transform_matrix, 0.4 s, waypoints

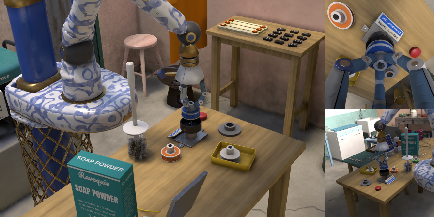R 432 121 966, 0 1 -100, -7 100 1, 18, tips 0 -15 146, 15 9 146, -16 9 146. Base. Camera 1116 -973 1715, -51 70 -51, 82 57 -5
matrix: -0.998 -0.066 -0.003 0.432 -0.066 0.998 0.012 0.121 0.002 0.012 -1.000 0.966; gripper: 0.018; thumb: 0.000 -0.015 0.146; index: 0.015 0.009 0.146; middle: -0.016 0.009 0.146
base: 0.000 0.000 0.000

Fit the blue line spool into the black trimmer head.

matrix: -0.997 -0.077 -0.003 0.431 -0.077 0.997 0.013 0.121 0.002 0.013 -1.000 0.938; gripper: 0.003; thumb: 0.000 0.001 0.138; index: -0.004 -0.003 0.135; middle: 0.005 -0.002 0.134
